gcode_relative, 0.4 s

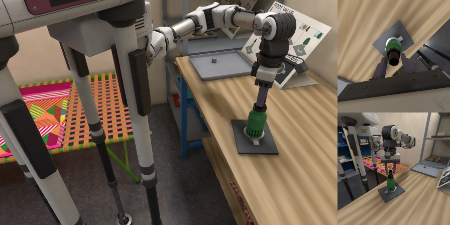R 451 -352 168, -1 -1 -100, -96 -27 1, 38. Base. Camera -198 -593 621, 55 56 -62, 69 -72 -4

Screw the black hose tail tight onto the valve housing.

G91 G1 X-15.0 Y10.6 Z62.4 A0.0 B0.0 C0.0 S50.2
